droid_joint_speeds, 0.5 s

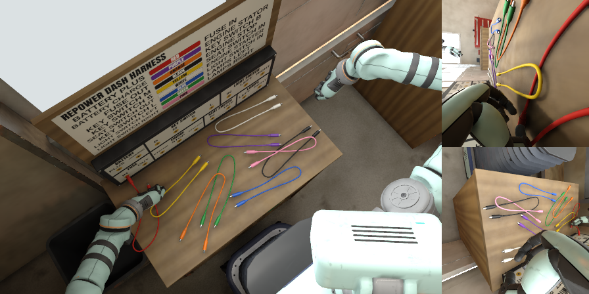R joints 60 104 -49 119 125 -69 -68, 458 -367 166, 56 -31 -77, -22 84 -50, 11, tips 14 23 90, 15 56 91, 5 37 62. L joints 94 71 -118 98 6 22 12, 538 214 9, 58 -16 -80, 24 97 -2, 10, tips 14 -23 90, 14 -55 92, 6 -36 62. Torso joints 208. Base. Camera 242 160 1075, 25 -18 -95, -60 -80 0

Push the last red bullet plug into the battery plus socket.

[0.00, 0.00, 0.00, 0.00, 0.00, 0.00, 0.00, 0.87, 0.000, 0.000, 0.000, 0.000, 0.000, 0.000, 0.000, 0.000, 0.000, -0.06, -0.02, 0.04, -0.04, 0.01, 0.00, -0.03, 0.87, 0.000, 0.002, 0.000, 0.000, 0.000, 0.000, 0.000, 0.000, 0.000, 0.000, 0.000, 0.000, 0.000]
